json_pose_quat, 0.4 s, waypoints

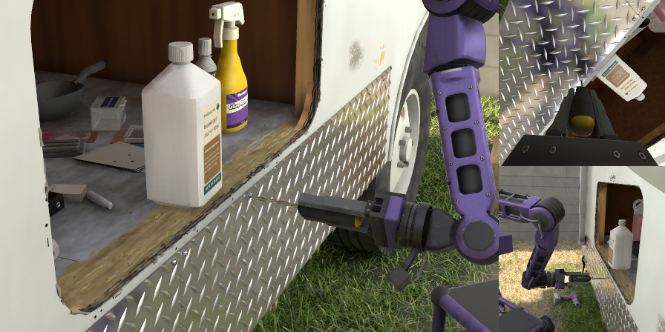R 358 349 -21, 70 71 0, -40 39 83, 28. Camera -585 794 461, 87 -32 -37, -35 -94 0
{"arm": {"position": [0.358, 0.349, -0.021], "rotation": [0.448, 0.066, 0.704, 0.547], "gripper": 0.028}}

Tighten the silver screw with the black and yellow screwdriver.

{"arm": {"position": [0.357, 0.348, -0.022], "rotation": [0.634, -0.227, 0.671, 0.311], "gripper": 0.000}}
